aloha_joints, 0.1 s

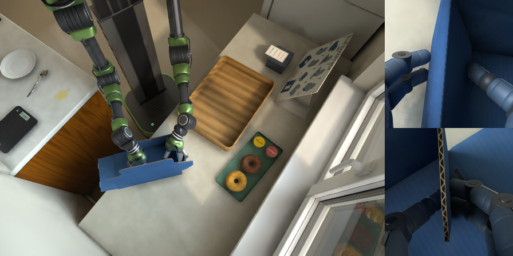R joints 16 3 97 23 -55 104, 597 -372 827, 36 -40 -85, -74 -67 0, 0, tips 0 -8 145, 12 7 146, -12 6 146. L joints -28 29 55 62 -48 55, 675 -186 841, 60 -37 -71, -35 -92 19, 38, tips 0 27 143, 12 -27 145, -12 -28 145. Torso joints 630. Base. Camera 999 -258 2120, -32 18 -93, 56 83 -3
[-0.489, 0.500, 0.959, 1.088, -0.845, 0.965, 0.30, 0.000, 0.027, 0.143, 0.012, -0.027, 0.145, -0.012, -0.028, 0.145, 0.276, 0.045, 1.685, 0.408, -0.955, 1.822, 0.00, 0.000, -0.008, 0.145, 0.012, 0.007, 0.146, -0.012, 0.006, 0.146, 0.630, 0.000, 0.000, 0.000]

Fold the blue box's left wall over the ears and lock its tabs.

[-0.489, 0.515, 0.890, 1.129, -0.821, 0.906, 0.20, 0.000, 0.030, 0.146, 0.012, -0.029, 0.146, -0.012, -0.027, 0.146, 0.276, 0.048, 1.678, 0.411, -0.956, 1.821, 0.00, 0.000, 0.012, 0.135, 0.012, -0.007, 0.139, -0.012, -0.013, 0.136, 0.629, 0.000, 0.000, 0.000]
